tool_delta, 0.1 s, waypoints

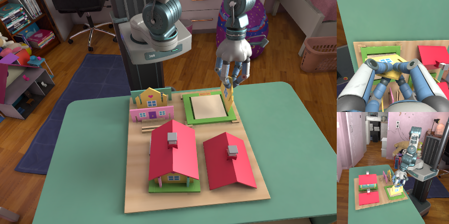R 193 527 568, 2 97 -24, -64 -18 -75, 7, tips 0 -13 156, 13 0 156, 0 13 156, -13 0 156. Camera 683, -4 77 64, 100 5 0

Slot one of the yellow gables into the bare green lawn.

R500499504500500501493t500523484i465499472m500466474r535500473
